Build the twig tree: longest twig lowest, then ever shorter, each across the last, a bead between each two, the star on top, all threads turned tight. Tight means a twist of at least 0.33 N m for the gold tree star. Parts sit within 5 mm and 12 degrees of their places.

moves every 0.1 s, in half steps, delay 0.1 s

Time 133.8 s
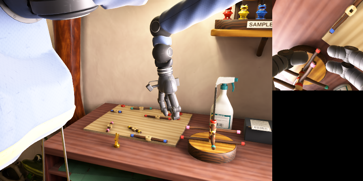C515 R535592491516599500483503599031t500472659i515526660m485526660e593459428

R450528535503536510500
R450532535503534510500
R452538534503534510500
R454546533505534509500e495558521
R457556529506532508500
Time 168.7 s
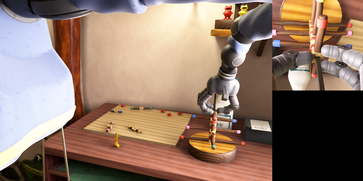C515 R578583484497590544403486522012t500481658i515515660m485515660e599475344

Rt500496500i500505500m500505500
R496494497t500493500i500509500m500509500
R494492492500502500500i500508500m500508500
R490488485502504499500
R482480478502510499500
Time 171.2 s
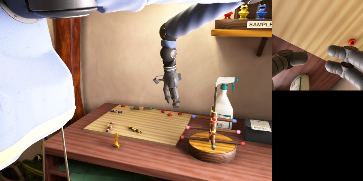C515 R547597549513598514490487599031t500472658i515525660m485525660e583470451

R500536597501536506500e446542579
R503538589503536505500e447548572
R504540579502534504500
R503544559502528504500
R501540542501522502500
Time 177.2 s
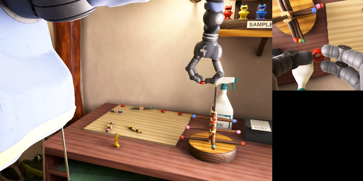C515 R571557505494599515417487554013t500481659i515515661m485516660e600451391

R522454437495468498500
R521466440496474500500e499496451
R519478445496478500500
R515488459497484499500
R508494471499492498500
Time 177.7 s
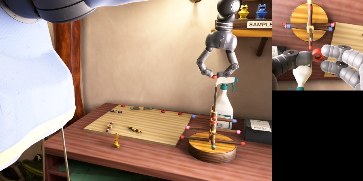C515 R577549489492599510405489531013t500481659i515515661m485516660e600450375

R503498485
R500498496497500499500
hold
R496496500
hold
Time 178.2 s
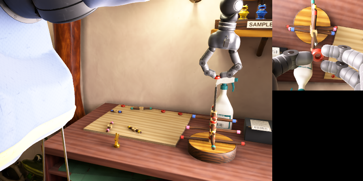C515 R578549486492599509405490529013t500481659i515515661m485516660e601451372

hold
R496502493498500501500
R497508490495500503500
R495516491
R495522494498500501500
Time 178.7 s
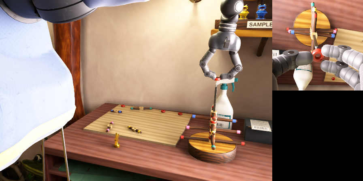C515 R578550485491599507405489529013t500481659i515515661m485516660e601452373

R495522496
R496518497
R497518499
R497514499
R497506499
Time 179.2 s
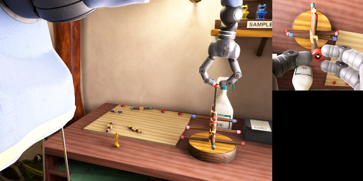C515 R578557484490599506405489529013t500481659i515515661m485516660e601454373

R497500499
hold
hold
R497504499
R497514499
R496528497e501506502
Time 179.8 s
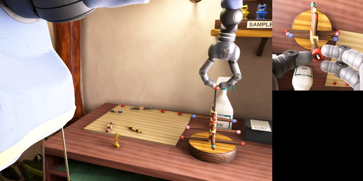C515 R578559484490599507405489529013t500481659i515515661m485516660e601455373

R496540497504500500500
R496544497513500498500
R495542496521502493500
R495538494525502492500
R495534494528502493500
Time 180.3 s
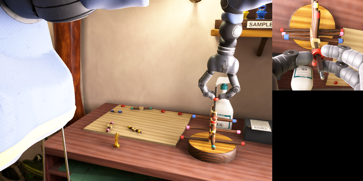C515 R578570484493598517405489529013t500481659i515515660m485517660e602460368

R495528496526502493500i500499500
R496526497521500493500
R496524497517500494500
R495522498513502495500
R495516498510500497500
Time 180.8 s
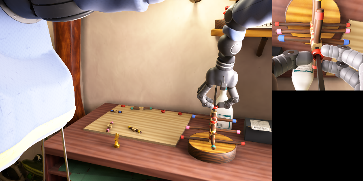C515 R578579484499594535404489527012t500481659i515514661m485516660e601470353

R496510497508500498500t500502499i500498499
R497504499
Rm500499500
hold
hold
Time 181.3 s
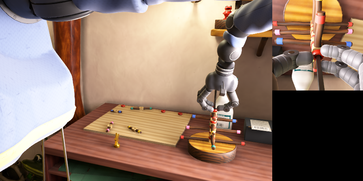C515 R578581484501592539404489527011t500481659i515514660m485515659e600472349

hold
R497498499
R496500500t500501500i500499500
Rt500499500i500501500m500501500
Rt500498500i500503500m500503500
R497498499t500496500i500504500m500504500
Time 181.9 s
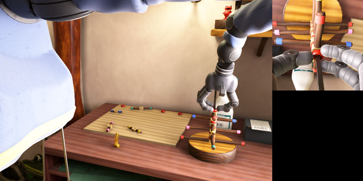C515 R578581484501592539404489527012t500481658i515514660m485515660e600472349

R496496497t500495500i500505500m500505500
R494490492t500493500i500510500m500508500
R489484488500502500500
R477478481501506502500t500497500m500505500
R465474480501510502500
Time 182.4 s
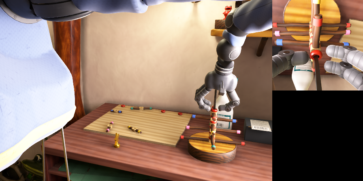C515 R576580482501592539405489528029t500473658i515525660m485524660e600473347

R445476494501516502500
R430484513499522503500
R424498541497528504500
R425508563499530503500e517466626
R429514577500530504500e511466647
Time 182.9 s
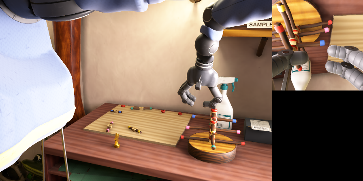C515 R560577487506592539413486547031t500473658i515526660m485525660e601470357

R437514579500528504500e502474648
R443516581500528504500e494486645
R446518584500528504500e486490642
R450518591502526504500e478492640
R451518593502526504500e470498635
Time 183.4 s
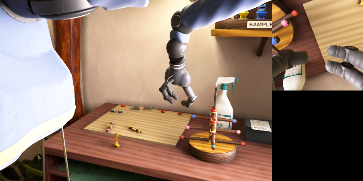C515 R545582510513593536430483569031t500473658i515526660m485525660e601462400

R454518594502526504500e466504626
R458518594502524504500e458506623
R460518593501524502500e453512619
R459520595501524502500e451520611
R461522594503524501500e447522606
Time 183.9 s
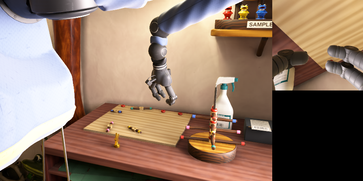C515 R533588537518593532449481584031t500473658i515526660m485525660e589462437

R464520595503524501500e445524598
R464520595503522501500e442528593
R464520595503522501500e440526585
R464522595503522501500e434530586
R464522597503520501500e430530583
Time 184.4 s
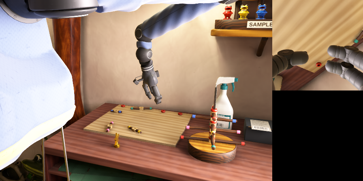C515 R524595564523593528470479593031t500473658i515526660m485525660e573468466

R464524597502520499500
R465526594502520499500
R465530594502518499500
R467532593504516498500
R470536585504514498500e413542563
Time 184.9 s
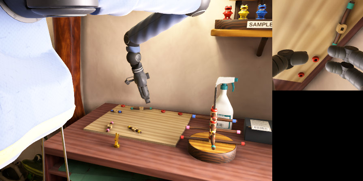C515 R514604591527593523488479597031t500473658i515526660m485525660e551477488

R473538575502514499500
R479538556500510500500
R486538539500506500500
R493532522
R496522509
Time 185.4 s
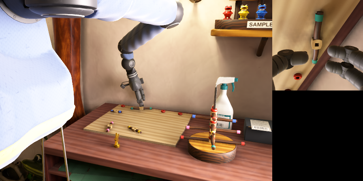C515 R509615607529594520498480598031t500473658i515526660m485525660e530488502

hold
R497500499
R497498499
hold
hold
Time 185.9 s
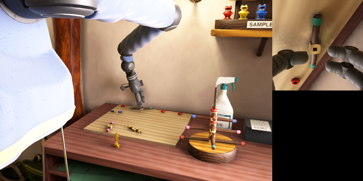C515 R509617608529593521498479598031t500473658i515526660m485525660e528491503

hold
hold
R499498498
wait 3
R498502496
R497510495
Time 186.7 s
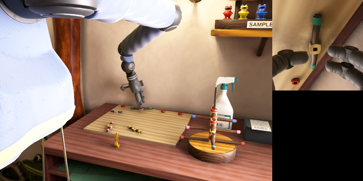C515 R509618608529593521498479598031t500473658i515526660m485525660e528491502

R495516496500502500500
R496518497
R497514499
R497508499
R496502497
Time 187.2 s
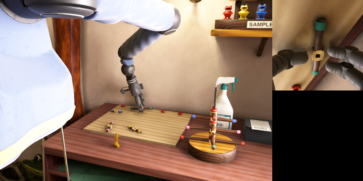C515 R509622607529593520499479598031t500473658i515526660m485525660e528494502

hold
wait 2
Rt500506500i500494499m500496500
hold
Ri500495500m500496501
Rt500503500i500495500m500496500
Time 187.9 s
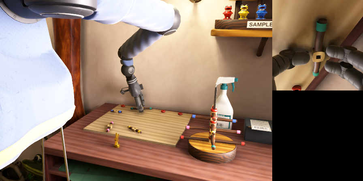C515 R509623607529593520499479598024t500477659i515522660m485523660e528495502

Rt500502500i500495500m500495500
Rt500502500i500495500m500495500
Rt500499500i500499500m500495500
Ri500501500m500499500
Rt500501499i500498499
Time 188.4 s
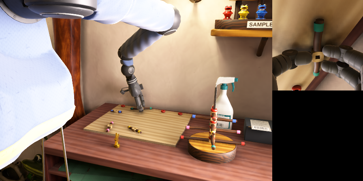C515 R509623607529593520499479598016t500479659i515517660m485517660e528495502

Rt500503498m500499498
R499494498t500502499m500499499
R500484496t500502499e496492505
R503472489
R508460480
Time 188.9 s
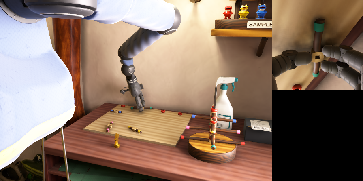C515 R509622607529593520499479598016t500479658i515517660m485517660e528494502

R515448468499502498500
R522442455499504498500
R530438444499504498500t500503499i500497499m500498499e555458467
R537434432497504499500e563452461
R541434423497506499500e565456455
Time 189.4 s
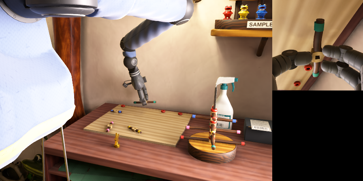C515 R514608597531593520500479598016t500479658i515517660m485517660e540483496

R544438419497506499500m500497499
R546436420497506499500e554428452
R546446415497506499500e548426453
R546444414497506499500e556448442
R546446414497506499500e556456438
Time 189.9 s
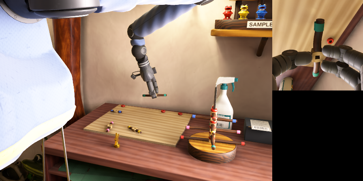C515 R527592575532593518504479598016t500479658i515517660m485517660e558466481

R548448414497506499500e547438438
R548450414498508501500e545440434
R547450413498508501500e548456428
R549450412497508499500e550468422
R550450414497506499500e550472418
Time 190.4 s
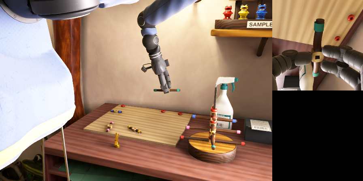C515 R540578551533593517510479597016t500479658i515517660m485517660e573451462

R548450414498506501500e546474415
R547450413500508500500e547480408
R547450413500508500500e544482406
R548448414498508501500e540482403
R548448414498508501500e536484400
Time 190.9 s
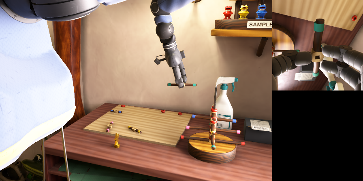C515 R554565527534593515516478596016t500479658i515517660m485517660e586443437

R548450414498506501500
R550450414498506501500
R549454416500506500500
R548462419499506498500e522504399
R544472428497506499500e512492413
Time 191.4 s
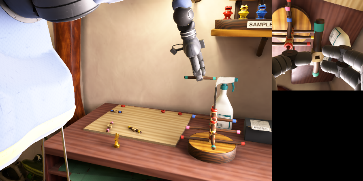C515 R569552503533593514522478595016t500479658i515517660m485517660e595441406

R535482441e504484428
R525490456497504499500e504494446
R517494471e506506463
R510498484
hold
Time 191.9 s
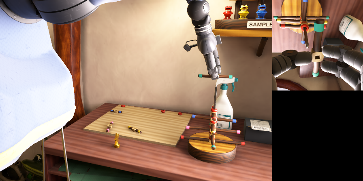C515 R578548488534593512525479595016t500479658i515517660m485517660e597439388

hold
R496496497
R496496497
hold
hold
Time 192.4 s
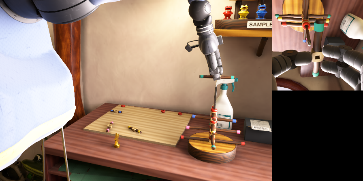C515 R579549488534593512525479595016t500479658i515517660m485517660e597439387

R496496500
hold
R496496500
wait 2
R494500492498502501500
R493506486499504503500
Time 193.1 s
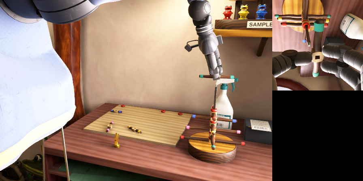C515 R578548488534593512525479595016t500479658i515517660m485517660e597439388

R491514487
R492522488501502502500
R495522494
R496518497
R496514500
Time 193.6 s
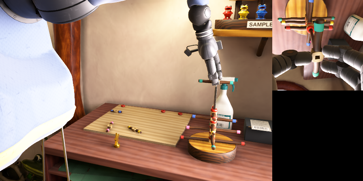C515 R577554485533594510528480594016t500479658i515517660m485517660e598442387

R496512500
R497508499
R497506499
hold
hold
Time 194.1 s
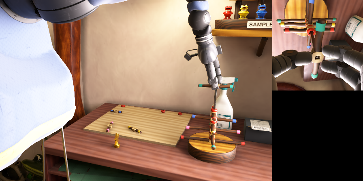C515 R577557485533594511528480594015t500479658i515517660m485517660e599444388

hold
R495506498e499500503
R493516499t500503500m500497498e499504507
R494532501t500502500i500498500
R496546500500500500500
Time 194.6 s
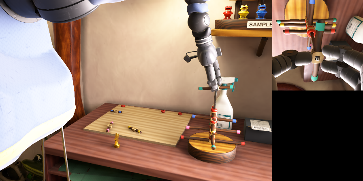C515 R577560485533594510528480594015t500479658i515516660m485517660e598443389

R497556499t500503499i500498499m500495497
R495558498m500495498
R495548498500500496500t500502499i500499499m500496498e502520521
R495532498499500494500t500503499
R493518499499500494500t500502499
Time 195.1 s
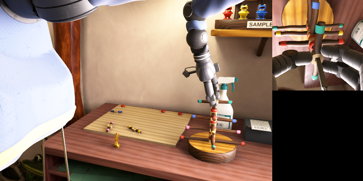C515 R577575485534594510528480594014t500479659i515515659m485518660e599449395

R495510498499500494500t500503499m500495498
R496504500
Rm500495497
hold
hold
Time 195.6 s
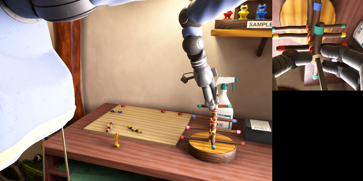C515 R577578485538592509527480594014t500479659i515514659m485518660e599450400

Rt500502499m500497498
R497498499t500500499m500500501
Rt500498500i500502500m500502500
Rt500497500i500503500m500503500
Rt500495500i500505500m500505499
R496496500t500494500i500509501m500507500
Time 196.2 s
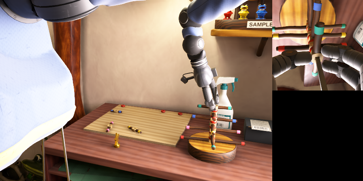C515 R577578485537592509527480594017t500478659i515516659m485519661e599450400

R490490503i500508501
R485482506t500498500i500506501
R476474515500498500500i500503500
R470468524498494501500
R466468542496488502500e488478538
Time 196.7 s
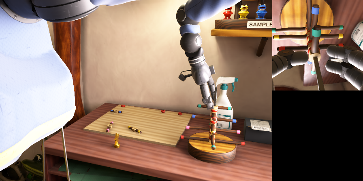C515 R574575487537592509526480594031t500472659i515525660m485526661e598448402

R466474560496484502500e484478551
R472492582496476502500e485492555
R483510594496468505500e487508554
R491526597494464505500e489516553
R493536596496464505500
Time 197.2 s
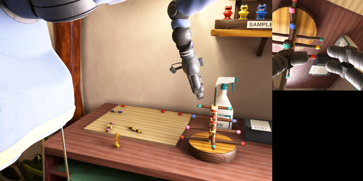C515 R567572506533594512508485598031t500472659i515526660m485526661e593444417

R492544594496464505500
R491546592496462505500
R489546593496462505500
R489548591497464504500e487556554
R489550591496464502500e483558558
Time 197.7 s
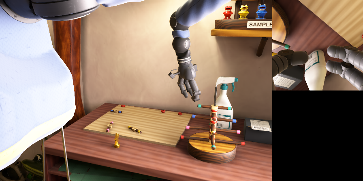C515 R565584533524596515474491596031t500473659i515526660m485526661e589451435

R490552590495464503500
R491548592495464503500
R493548591495464503500
R496548592495464503500e454540577
R498548593495466503500e446536582
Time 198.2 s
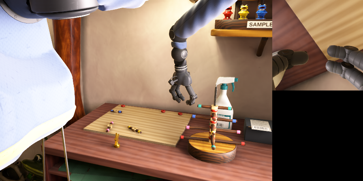C515 R562599559516598516443496582031t500473659i515526660m485526661e580463455

R499548586494470501500
R503548575496472500500
R503546559497478499500
R505540540499486498500
R502530521501492497500
